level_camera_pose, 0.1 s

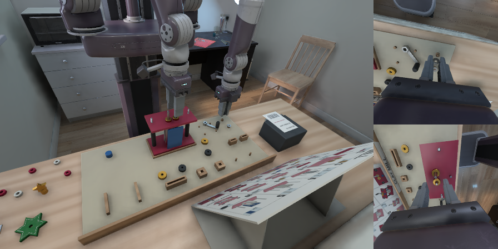R -21 320 449, 0 100 0, -51 0 86, 37. L 183 438 604, 0 100 0, 90 0 43, 16. Base. Camera 497, 3 65 76, 100 -5 0
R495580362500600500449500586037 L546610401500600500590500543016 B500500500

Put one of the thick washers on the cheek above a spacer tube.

R491571358500600500450500587037 L541600398500600500590500543000
